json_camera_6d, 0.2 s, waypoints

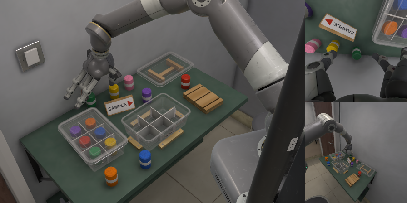R -211 -50 1279, -16 67 72, -68 46 -57, 107, tips 0 -71 176, 30 124 157, 0 60 178, -30 125 157. Base. Camera 930, -2 -74 -67
{"arm": {"position": [-0.211, -0.050, 1.279], "rotation": [0.720, 0.580, -0.381, -0.676, 0.461, -0.575], "gripper": 0.107, "thumb": [0.000, -0.071, 0.176], "index": [0.030, 0.124, 0.157], "middle": [0.000, 0.060, 0.178], "ring": [-0.030, 0.125, 0.157]}, "base": [0.000, 0.000, 0.000]}

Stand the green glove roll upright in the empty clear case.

{"arm": {"position": [-0.246, -0.056, 1.305], "rotation": [0.725, 0.600, -0.338, -0.665, 0.482, -0.571], "gripper": 0.089, "thumb": [0.000, -0.062, 0.176], "index": [0.030, 0.125, 0.157], "middle": [0.000, 0.048, 0.178], "ring": [-0.030, 0.125, 0.157]}, "base": [0.000, 0.000, 0.000]}
